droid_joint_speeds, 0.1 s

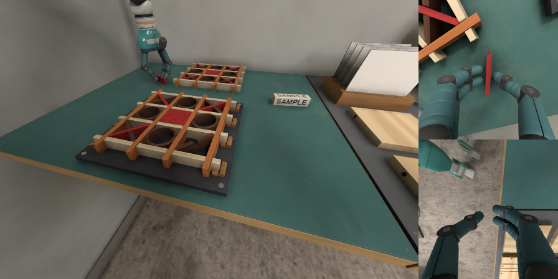R joints 86 53 -77 130 85 -84 64, 313 -101 920, 0 1 -100, 86 51 0, 15, tips 0 -17 145, 12 15 147, -12 16 146. L joints 81 79 -105 58 120 -59 -15, 477 591 844, 4 1 -100, -100 5 -4, 18, tips 0 18 145, 12 -18 147, -12 -17 147. Torso joints 480. Base. Head 42 42. Camera 170 56 1042, 55 50 -67, 67 -74 0

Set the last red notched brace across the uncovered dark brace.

[0.00, 0.00, 0.00, 0.00, 0.00, 0.00, 0.00, 0.88, 0.000, 0.000, 0.000, 0.000, 0.000, 0.000, 0.000, 0.000, 0.000, 0.00, 0.00, 0.00, 0.00, 0.00, 0.00, 0.00, 0.92, 0.000, -0.020, 0.000, 0.000, 0.023, 0.000, 0.000, 0.029, 0.000, 0.000, 0.000, 0.000, 0.00, 0.00, 0.00]
